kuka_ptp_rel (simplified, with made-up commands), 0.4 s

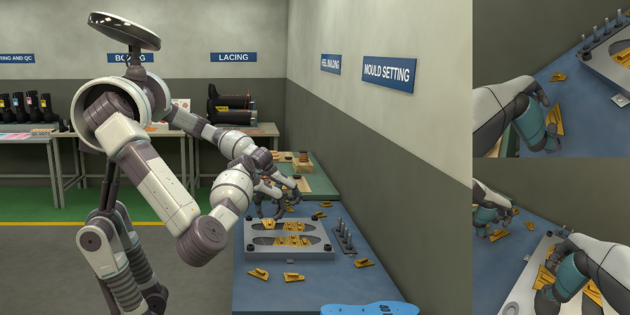R joints 54 27 -69 120 14 -89 78, 549 77 899, 0 15 -99, 100 -1 -1, 38, tips 22 24 153, 33 82 155, 9 81 155. L joints 52 61 -63 111 30 -56 58, 642 306 847, 1 1 -100, -100 0 -1, 26, tips 24 -26 133, 25 -91 135, 8 -55 93. Torso joints 540. Base. Camera 439 -1426 1547, -2 97 -26, 100 1 -1

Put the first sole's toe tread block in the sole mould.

R: GRIP(20.4)
R: SET_thumb({thumb_x 0.1, thumb_y 6.2, thumb_z -0.8})
R: SET_index({index_x 0.0, index_y -2.9, index_z -0.9})
R: SET_middle({middle_x 0.0, middle_y -1.9, middle_z -1.0})
L: GRIP(26.0)
